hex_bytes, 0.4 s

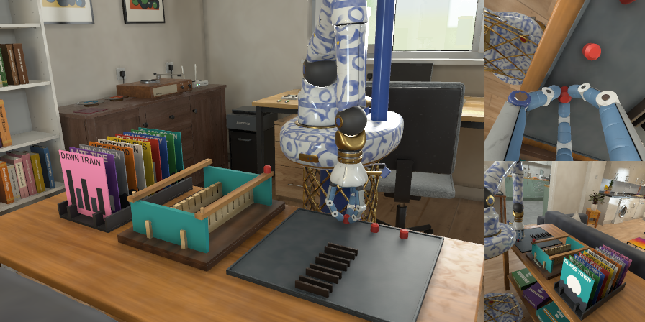R 256 467 989, 0 100 -1, -53 0 -85, 14, tips 0 -14 146, 13 7 146, -14 8 146. Base. Camera 502, -1 30 95, 100 4 0

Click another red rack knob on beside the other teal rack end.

661A335ED800800800FFF800800800800800800800800800800800800
